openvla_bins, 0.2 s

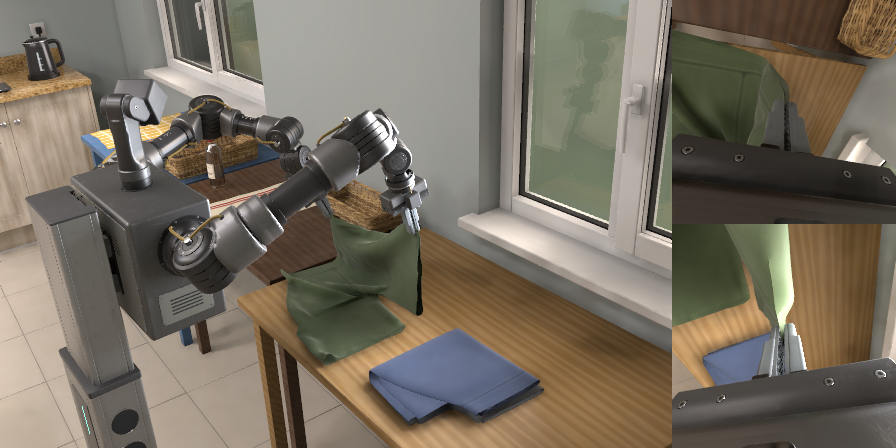R 190 9 1809, 27 81 52, 81 -48 33, 4. L -23 -35 2157, 42 70 57, 74 -63 22, 3. Base. Camera 1836, -8 -90 -43

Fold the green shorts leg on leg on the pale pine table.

127 122 141 129 125 126 0 121 124 137 128 124 126 0 124 128 124
